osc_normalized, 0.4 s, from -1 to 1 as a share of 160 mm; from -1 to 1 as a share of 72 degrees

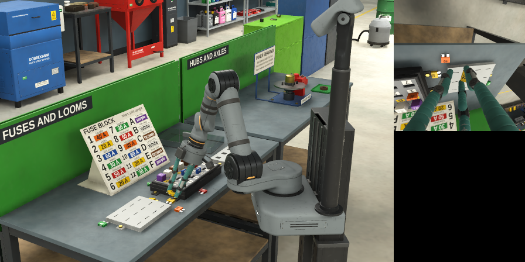R 429 -194 918, 38 6 -92, -20 98 -2, 34. Base. Camera 426 1730 1875, -4 -94 -35, -100 4 0

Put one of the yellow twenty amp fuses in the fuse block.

[-0.047, -0.169, 0.081, 0.304, -0.143, -0.490, 0.99, 0.000, 0.000, 0.000]
